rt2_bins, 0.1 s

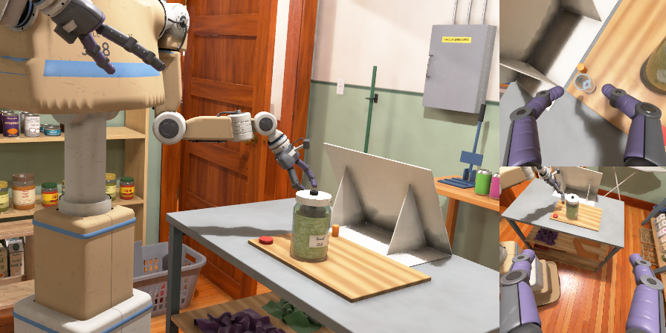R 353 -233 498, 27 75 -60, 96 -26 10, 126, tips 0 -74 146, 0 74 147. L 395 498 155, 54 31 -78, 16 -95 -27, 52, tips 0 34 146, 0 -34 146. Base. Camera 982 -933 530, -48 86 -20, 87 50 7

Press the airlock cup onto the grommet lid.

0 128 128 128 128 128 128 0 128 128 128 128 128 128 129 130 124 117 118 146 150 128 128 128 128 128 128 128 128 128
